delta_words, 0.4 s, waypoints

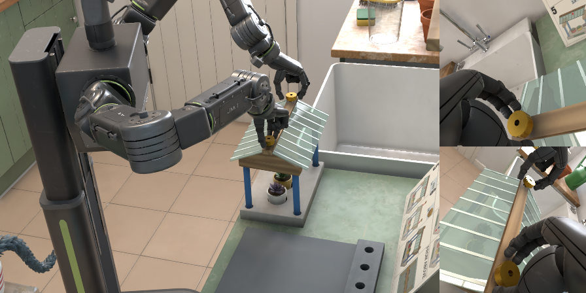R 42 806 1297, 0 100 -2, 50 2 87, 33, tips 12 17 104, 20 63 105, 6 62 105, -8 34 55, -18 32 50. L 113 807 1498, -1 100 0, -100 -1 -8, 34, tips 13 -16 104, 20 -62 105, 5 -62 105, -8 -34 55, -18 -33 50. Base. Camera 1043, -5 53 84, 100 8 0

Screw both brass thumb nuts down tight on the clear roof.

R right 1 up 1 tipaway 1 ccw 18 open 1t500500500i500500500m500500500r500500500l500500499 L up 1 near 1 ccw 18 tipright 1 open 1t500500500m500500500l500500500 B500500500
